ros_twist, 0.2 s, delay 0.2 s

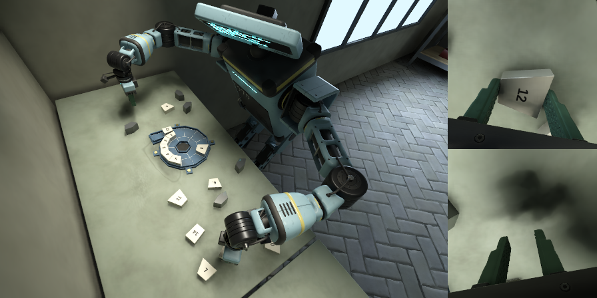R 572 -345 74, 0 0 -100, -4 -100 0, 33. L 534 475 31, 1 -1 -100, 73 68 0, 57. Base. Camera 694 574 768, -39 -49 -78, -83 55 8

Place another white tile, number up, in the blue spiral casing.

right_twist: {linear: {x: 0.000, y: 0.000, z: 0.000}, angular: {x: 0.00, y: 0.00, z: 0.00}}
right_gripper: {position: 0.033}
left_twist: {linear: {x: -0.020, y: -0.108, z: 0.127}, angular: {x: 0.00, y: 0.00, z: -0.53}}
left_gripper: {position: 0.047}
cmd_vel: {linear: {x: 0.000, y: 0.000}, angular: {z: 0.00}}
